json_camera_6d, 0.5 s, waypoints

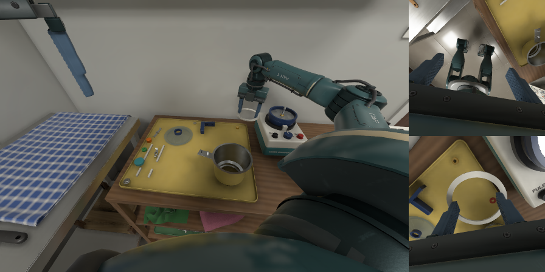R 197 -106 671, -1 74 67, 87 34 -36, 65. L -212 -45 176, 0 74 67, 82 -38 43, 110. Base. Head -35 42. Camera 1310, 0 -74 -67
{"right": {"position": [0.197, -0.106, 0.671], "rotation": [0.492, -0.579, 0.650, 0.870, 0.339, -0.357], "gripper": 0.065}, "left": {"position": [-0.212, -0.045, 0.176], "rotation": [-0.574, -0.547, 0.609, 0.819, -0.385, 0.426], "gripper": 0.110}, "base": [0.000, 0.000, 0.000], "head": [-0.610, 0.733]}

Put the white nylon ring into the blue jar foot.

{"right": {"position": [0.319, -0.157, 0.627], "rotation": [0.531, -0.564, 0.632, 0.847, 0.368, -0.384], "gripper": 0.072}, "left": {"position": [-0.212, -0.045, 0.176], "rotation": [-0.574, -0.547, 0.609, 0.819, -0.384, 0.426], "gripper": 0.110}, "base": [0.000, 0.000, 0.000], "head": [-0.609, 0.733]}
